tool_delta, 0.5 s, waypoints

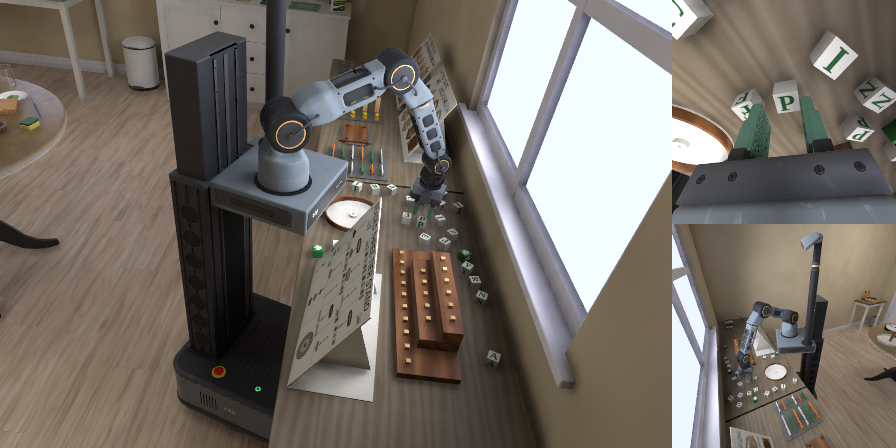R 372 901 1308, -1 100 0, 92 1 -40, 36. Base. Camera 959, 6 60 80, 100 -10 0

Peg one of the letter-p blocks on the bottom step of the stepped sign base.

R499503527
